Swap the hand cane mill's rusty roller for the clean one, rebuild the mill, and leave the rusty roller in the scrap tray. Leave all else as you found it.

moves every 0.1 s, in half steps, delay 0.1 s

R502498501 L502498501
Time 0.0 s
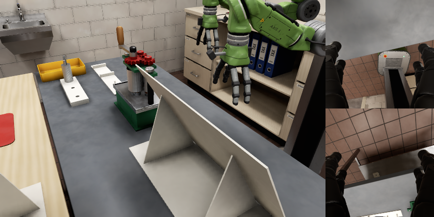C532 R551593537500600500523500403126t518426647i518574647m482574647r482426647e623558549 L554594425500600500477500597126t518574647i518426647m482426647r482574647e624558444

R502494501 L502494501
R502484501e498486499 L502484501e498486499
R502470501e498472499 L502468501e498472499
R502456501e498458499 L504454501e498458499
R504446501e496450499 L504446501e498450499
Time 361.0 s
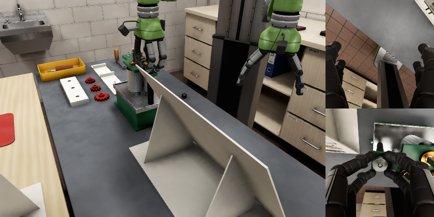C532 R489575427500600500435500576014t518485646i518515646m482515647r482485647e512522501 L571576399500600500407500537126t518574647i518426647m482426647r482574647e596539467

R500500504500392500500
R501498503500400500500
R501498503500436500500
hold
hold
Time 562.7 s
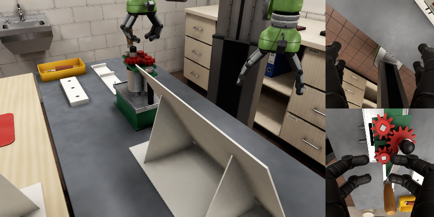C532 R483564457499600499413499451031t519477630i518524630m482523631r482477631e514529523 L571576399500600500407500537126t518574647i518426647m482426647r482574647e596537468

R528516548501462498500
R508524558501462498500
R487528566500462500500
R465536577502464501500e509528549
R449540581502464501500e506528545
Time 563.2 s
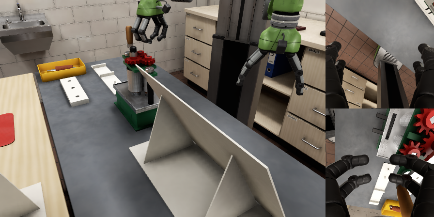C532 R488569471500600499435499424030t519477631i518523630m482523631r482477631e520532537 L571576399500600501407500537126t518574647i518426647m482426647r482574647e596537468

R435540580503466499500e502522536 Le498500499
R427532576501470498500e497510526
R417526565500476500500
R408516556502480501500
R404510551502482501500
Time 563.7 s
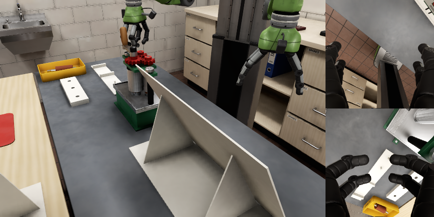C532 R470578491501600499460499409030t519477631i518523630m482523631r482477631e520537546 L571576399500600500407500537126t518574647i518426647m482426647r482574647e596537467

R406508547501484503500
R421506538501486503500
R442502529501490503500
R469500517
hold
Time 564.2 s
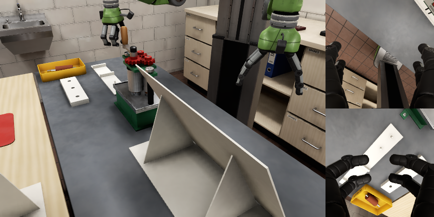C532 R449580501501600500473500404030t519477631i518523630m482523631r482477631e510536544 L571576399500600500407500537126t518574647i518426647m482426647r482574647e596537468

hold
hold
hold
hold
hold
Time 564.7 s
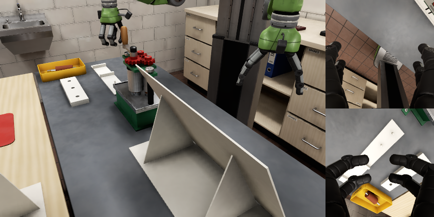C532 R447580502500600500473500404030t519477631i518523630m482523631r482477631e510536544 L571576399500600500407500537126t518574647i518426647m482426647r482574647e596537468

hold
R502498501
hold
hold
R502500501
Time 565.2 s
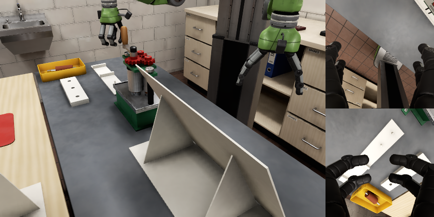C532 R447580502500600500473500404030t519477631i518523630m482523631r482477631e510536544 L571576399500600500407500537126t518574647i518426647m482426647r482574647e596537468

hold
hold
hold
hold
hold
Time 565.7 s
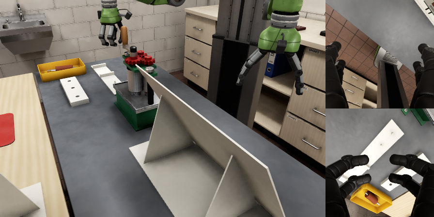C532 R447580502500600500473500404030t519477631i518523630m482523631r482477631e510536544 L571576399500600500407500537126t518574647i518426647m482426647r482574647e596537468

done
